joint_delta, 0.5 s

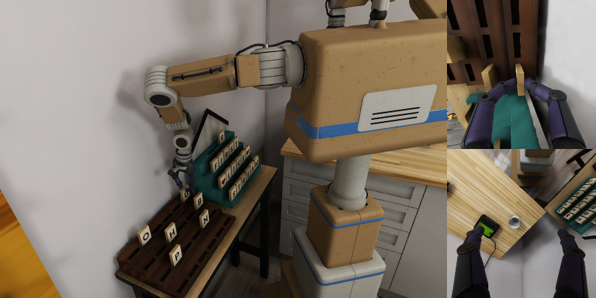R joints 127 3 -107 80 -84 38 73, 397 -101 1304, 0 0 -100, 0 100 0, 126, tips 0 -74 146, 0 74 147. L joints 74 76 -127 96 -35 -16 -22, 245 548 924, 8 11 -99, 61 78 14, 9, tips 0 12 147, 0 -14 147. Torso joints 715. Base. Camera -705 515 1646, 85 -12 -51, -18 -98 -6

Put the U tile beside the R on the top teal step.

R500500500501500500500500 L561555532561407487499491t500488494i500518492 B500500500
